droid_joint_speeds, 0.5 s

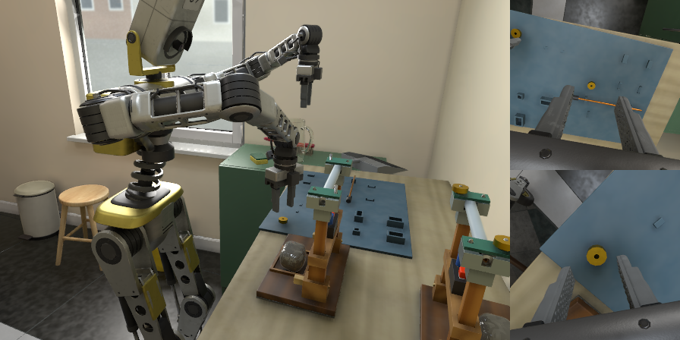R joints 103 -9 -121 82 -70 60 -65, 387 90 68, 0 0 -100, 54 84 0, 49. L joints 116 64 -87 100 -74 113 -143, 397 329 334, 0 0 -100, 5 100 0, 47. Torso joints 465. Base. Camera 583 -865 532, -27 90 -34, 96 29 2

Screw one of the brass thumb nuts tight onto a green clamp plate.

[-0.06, -0.03, -0.04, -0.04, -0.03, -0.03, 0.01, 0.55, 0.00, 0.00, 0.00, 0.00, 0.00, 0.00, 0.00, 0.57, 0.000, 0.000, 0.000, 0.000]
